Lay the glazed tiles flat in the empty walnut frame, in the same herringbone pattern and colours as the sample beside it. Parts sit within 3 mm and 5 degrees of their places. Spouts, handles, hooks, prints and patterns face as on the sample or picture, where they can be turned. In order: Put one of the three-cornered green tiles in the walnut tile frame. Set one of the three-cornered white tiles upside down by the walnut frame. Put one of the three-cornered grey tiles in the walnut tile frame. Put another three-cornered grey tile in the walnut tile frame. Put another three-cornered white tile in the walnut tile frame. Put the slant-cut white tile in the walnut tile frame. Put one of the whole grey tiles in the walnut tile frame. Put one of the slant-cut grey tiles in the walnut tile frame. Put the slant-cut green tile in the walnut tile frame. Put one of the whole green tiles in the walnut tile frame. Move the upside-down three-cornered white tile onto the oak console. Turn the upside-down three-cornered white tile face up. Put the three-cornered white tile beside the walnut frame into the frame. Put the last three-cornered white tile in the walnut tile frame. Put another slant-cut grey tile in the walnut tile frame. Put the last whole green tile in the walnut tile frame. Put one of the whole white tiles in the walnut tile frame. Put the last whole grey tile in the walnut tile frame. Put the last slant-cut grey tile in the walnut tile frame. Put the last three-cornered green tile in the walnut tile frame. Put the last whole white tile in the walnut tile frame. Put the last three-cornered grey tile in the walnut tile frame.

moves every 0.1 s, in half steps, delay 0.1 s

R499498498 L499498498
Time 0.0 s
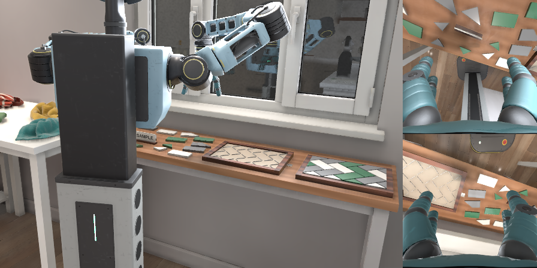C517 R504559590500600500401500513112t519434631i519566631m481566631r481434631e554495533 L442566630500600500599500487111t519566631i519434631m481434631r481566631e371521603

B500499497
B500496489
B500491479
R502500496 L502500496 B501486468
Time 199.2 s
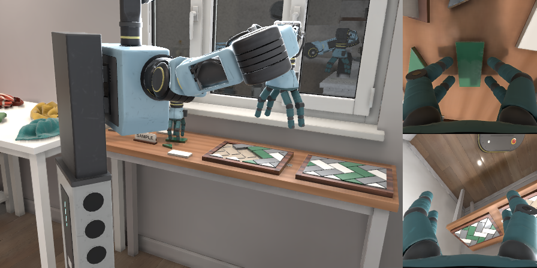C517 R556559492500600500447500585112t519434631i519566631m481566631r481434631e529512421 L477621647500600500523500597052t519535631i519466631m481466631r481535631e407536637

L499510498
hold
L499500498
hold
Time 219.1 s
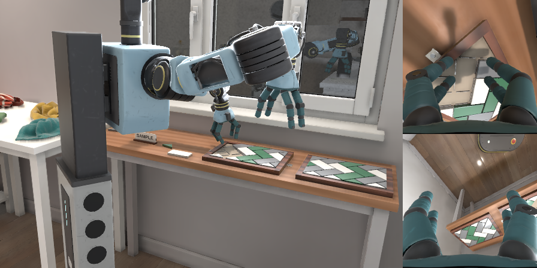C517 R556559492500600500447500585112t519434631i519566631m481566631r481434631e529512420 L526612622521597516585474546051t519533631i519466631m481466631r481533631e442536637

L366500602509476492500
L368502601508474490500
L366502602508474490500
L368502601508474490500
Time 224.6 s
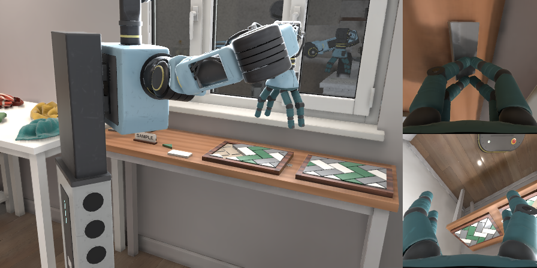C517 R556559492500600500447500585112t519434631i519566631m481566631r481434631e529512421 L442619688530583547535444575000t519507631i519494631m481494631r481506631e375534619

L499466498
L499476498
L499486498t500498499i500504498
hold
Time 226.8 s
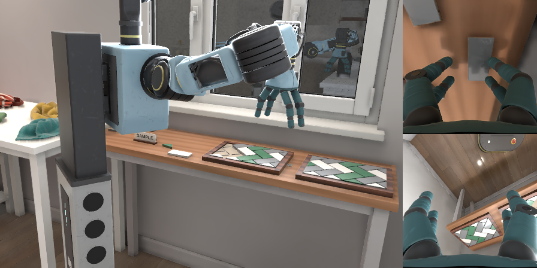C517 R556559492500600500447500585112t519434631i519566631m481566631r481434631e529512421 L436616687500600500544500590053t519535631i519465631m481465631r481535631e391535631

L501512509
L503518512501500502500
L506524516
L506528516
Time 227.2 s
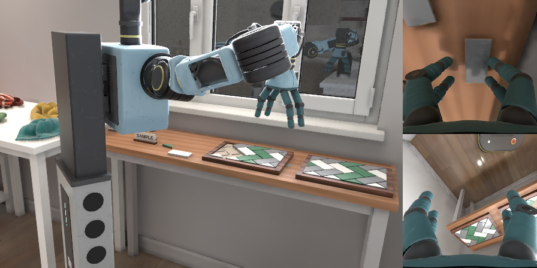C517 R556559492500600500447500585112t519434631i519566631m481566631r481434631e529512421 L437619689500600500544500590053t519535631i519465631m481465631r481535631e394535632

L505526511
L502518506
hold
L500502500
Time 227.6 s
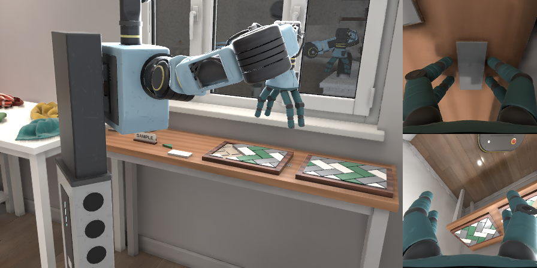C517 R556559492500600500447500585112t519434631i519566631m481566631r481434631e529512421 L437623691500600500544500590053t519535631i519465631m481465631r481535631e397536634

L499500498500500500500
hold
L499498498
Lt500494500i500506500m500506500r500494500
Lt500498500i500503500m500503500r500497500
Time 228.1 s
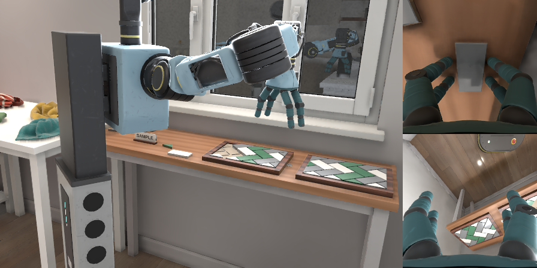C517 R556559492500600500447500585112t519434631i519566631m481566631r481434631e529512421 L437623691500600500544500590051t519534631i519466631m481466631r481534631e398537634

Lt500495499i500508499m500508499r500492499
Lt500495500i500505500m500505500r500495500
Li500505500m500505500r500495500
Lt500499500i500501500m500501500r500499500
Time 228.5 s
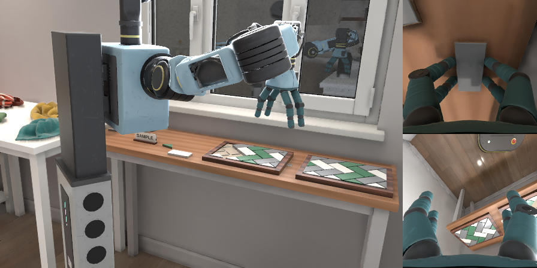C517 R556559492500600500447500585112t519434631i519566631m481566631r481434631e529512421 L437623691500600500544500590041t519529631i519471631m481471631r481529631e398537634

Lt500497499i500507499m500507499r500494499
Lt500494498i500512497m500512497r500489497
Lt500492498i500514497m500514497r500486497
hold
Li500513497
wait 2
L499492496
L499484491
L504470478500496500500
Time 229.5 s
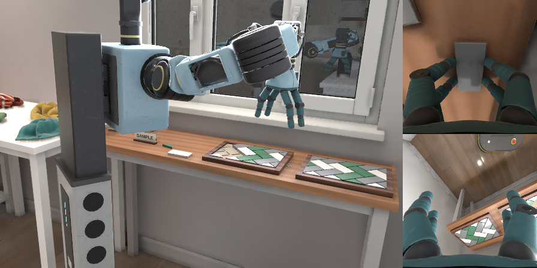C517 R556559492500600500447500585112t519434631i519566631m481566631r481434631e529512421 L437623691499600500544500590039t519528631i519473631m481472631r481528631e397536634

L515458461499492498500
L539456443497486499500
L566460429496480498500
L593470416494478499500
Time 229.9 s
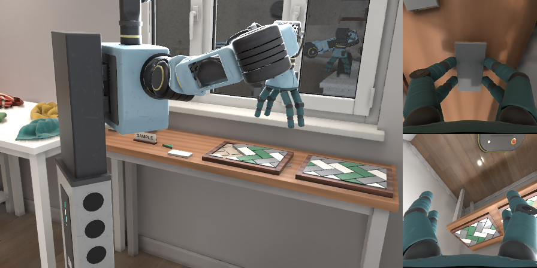C517 R556558492500600500447500585112t519434631i519566631m481566631r481434631e529512421 L443616683500600499537501593039t519528631i519473631m481472631r481528631e393535632

L608478403494476499500
L617488395493476497500
L618494389493474497500
L618498385492474498500e556500525
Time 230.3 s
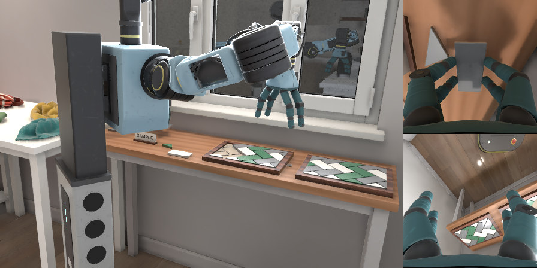C517 R556559492500600500447500585112t519434631i519566631m481566631r481434631e529512421 L462613666501600497524503597039t519528631i519473631m481472631r481528631e397535634

L615498381493476500500e568498526
L615498381494476499500e576496523
L614498382494476499500
L614498382493474497500
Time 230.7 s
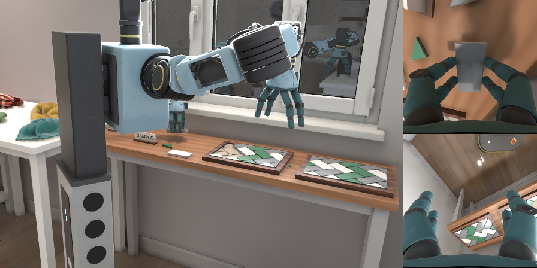C517 R556559492500600500447500585112t519434631i519566631m481566631r481434631e529512421 L482613646502600494509506599039t519528631i519473631m481472631r481528631e409535638

L613498381492474498500
L614498380493476500500
L614498380493476500500e620504499
L615500381493476500500e623504489
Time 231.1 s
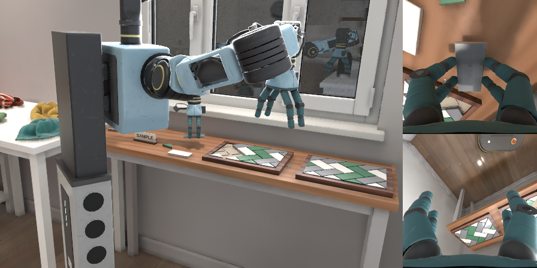C517 R556559492500600500447500585112t519434631i519566631m481566631r481434631e529512420 L502613625503600491494510599039t519528631i519473631m481472631r481528631e428536639

L614498382493476500500e625508478
L614498382493476500500e627510467
L611498382493476500500
L605498391494474499500
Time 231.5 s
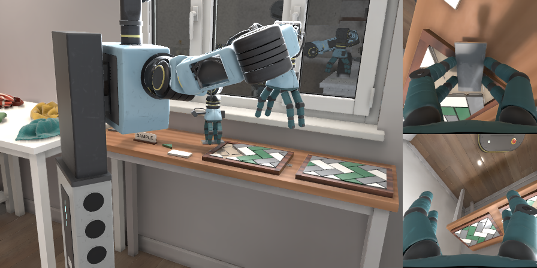C517 R556559492500600500447500585112t519434631i519566631m481566631r481434631e529512420 L522613606503599487480513597039t519528631i519473631m481472631r481528631e449537634

L592498404494476499500
L569498427494480499500
L546498450494486499500
L524498474496492498500
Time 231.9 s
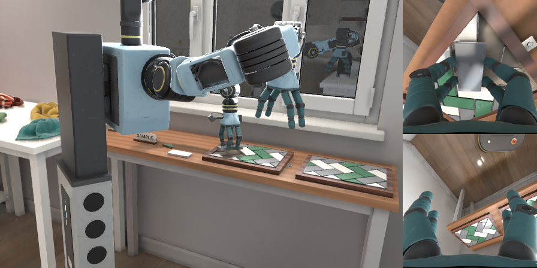C517 R557559491500600500447500585112t519434631i519566631m481566631r481434631e529512420 L535613591504599485468515593039t519528631i519473631m481472631r481528631e463539626

hold
hold
hold
hold
hold
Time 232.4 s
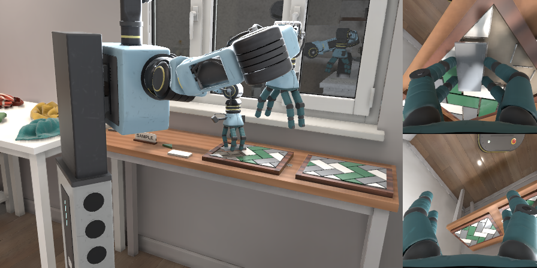C517 R556559491500600500447500585112t519434631i519566631m481566631r481434631e529512420 L537613590505599484466517593039t519528631i519473631m481472631r481528631e464540626

hold
L495498503
hold
hold
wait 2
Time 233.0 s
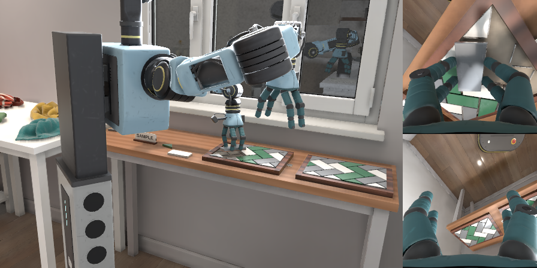C517 R556559491500600500447500585112t519434631i519566631m481566631r481434631e529512420 L536613590505599484466517593039t519528631i519473631m481472631r481528631e464540626

L498508501
L498518501
L498524501
L498524501
L497518499
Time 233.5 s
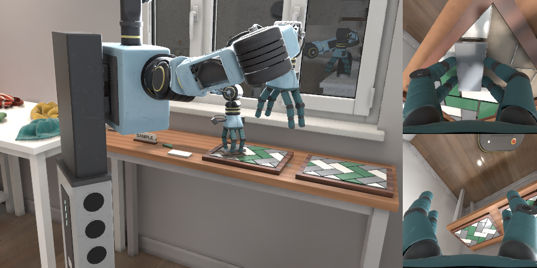C517 R556559491500600500447500585112t519434631i519566631m481566631r481434631e529512420 L537616591505599484466517593039t519528631i519473631m481472631r481528631e464541625

L497514499
hold
hold
hold
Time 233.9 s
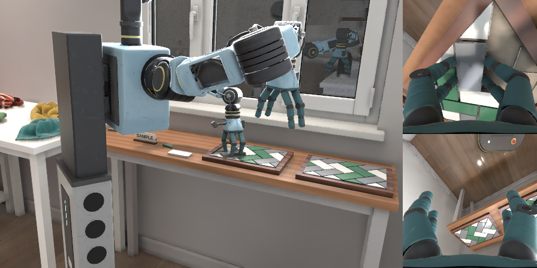C517 R556559491500600500447500585112t519434631i519566631m481566631r481434631e529512420 L537619591505599484466517593039t519528631i519473631m481472631r481528631e465542625

hold
Lt500496500i500507499m500506499r500494499
Lt500501500i500501500m500501500r500501500
Lt500502500i500498500m500498500r500502500
Lt500504500i500496500m500496500r500504500
hold
Lt500501500i500496500m500497500
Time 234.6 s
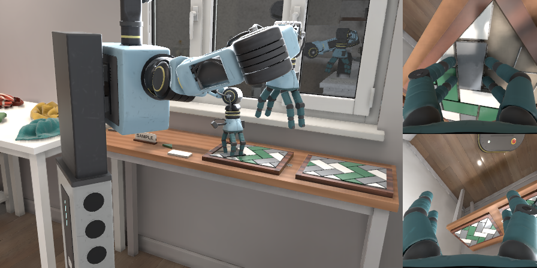C517 R556559491500600500447500585112t519434631i519566631m481566631r481434631e529512420 L537618591505599484466517593046t519532631i519469631m481469631r481532631e465542625

Lt500501500
hold
Lm500499500
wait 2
L497492499
L496484501r500501500
L487470509502502499500
L472462519502506499500
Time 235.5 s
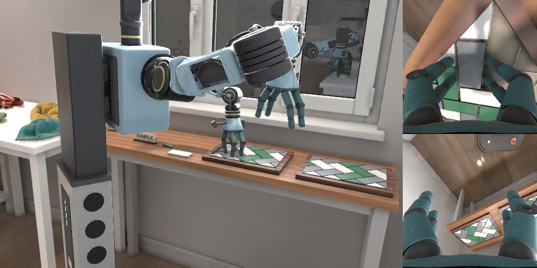C517 R556559491500600500447500585112t519434631i519566631m481566631r481434631e529512420 L536617591505599484467517593050t519533631i519467631m481467631r481533631e464541626

L444462538504510499500
L417470556504514499500
L391480574504516499500
L373486588504516499500e378480548
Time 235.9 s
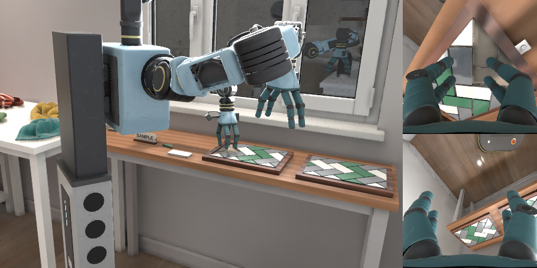C517 R557559491500600500447500585112t519434631i519566631m481566631r481434631e529512420 L527611597506599486472515595050t519533631i519467631m481467631r481533631e452537633

L363492594506516501500e365480540
L359496595504516502500
L361500594504518502500
L361502594504518502500
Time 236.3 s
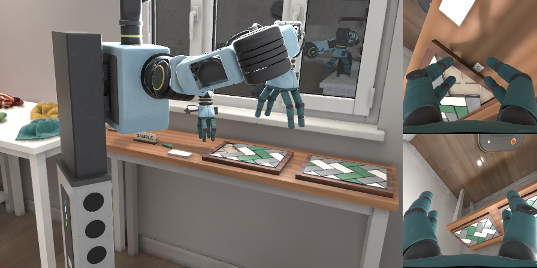C517 R556559492500600500447500585112t519434631i519566631m481566631r481434631e529512420 L501610616505599489483512598050t519533631i519467631m481467631r481533631e427535639

L361500594506518501500
L359500595507518503500
L359500595507518503500
L359500595505516504500
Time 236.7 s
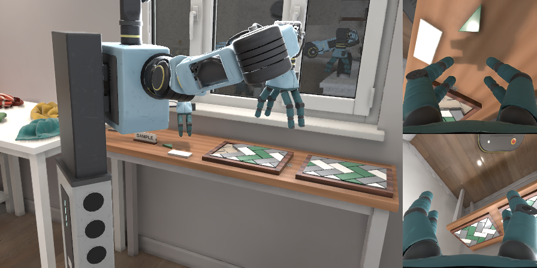C517 R556559492500600500447500585112t519434631i519566631m481566631r481434631e529512420 L481610630504600491492509599050t519533631i519467631m481467631r481533631e402535636

L361500594505516504500
L361500594507516503500
L359502595507518503500e414502440
L359500595506518501500e426504444
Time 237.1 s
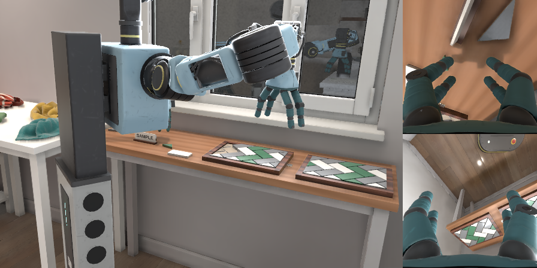C517 R556559492500600500447500585112t519434631i519566631m481566631r481434631e529512421 L457610646503600494502506600050t519533631i519467631m481467631r481533631e384534626

L359500595506518501500e438504448
L361500594507516503500e455500458
L358508593505516504500e465498466
L361514594505518504500e481502479
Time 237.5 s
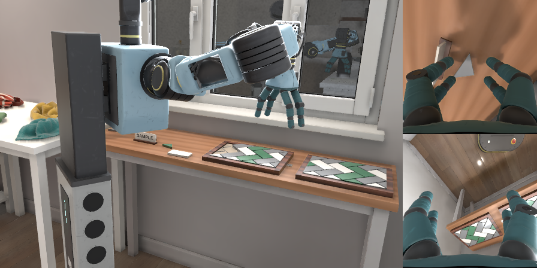C517 R556558492500600500447500585112t519434631i519566631m481566631r481434631e529512421 L434610663502600496512504599050t519533631i519467631m481467631r481533631e375534618

L371524587507518503500e491504490
L386528577507516503500e498506497
L413528556507514503500e503500505
L439522539e504502502
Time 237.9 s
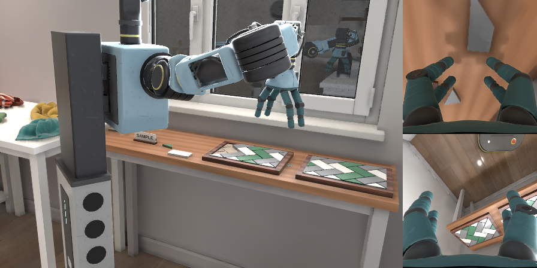C517 R556559492500600500447500585112t519434631i519566631m481566631r481434631e529512421 L413614678501600498522502597050t519533631i519467631m481467631r481533631e374535617

L465514519504506502500
hold
hold
L499498498
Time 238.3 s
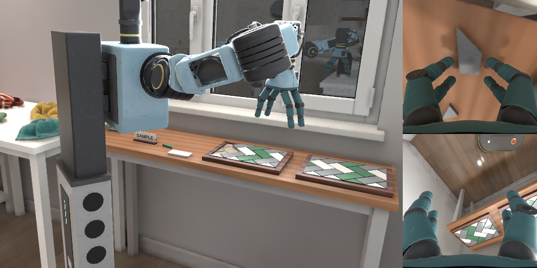C517 R556559492500600500447500585112t519434631i519566631m481566631r481434631e529511421 L407616681501600500526500597050t519533631i519467631m481467631r481533631e374535617

hold
hold
hold
L501498497
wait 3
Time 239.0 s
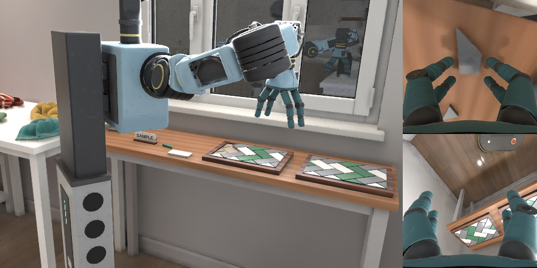C517 R556559492500600500447500585112t519434631i519566631m481566631r481434631e529511421 L407616681500600500526500597050t519533631i519467631m481467631r481533631e374535617

L501510497t500502500i500498500m500498500r500502500
L501522497
L501530497501500502500
L499530498
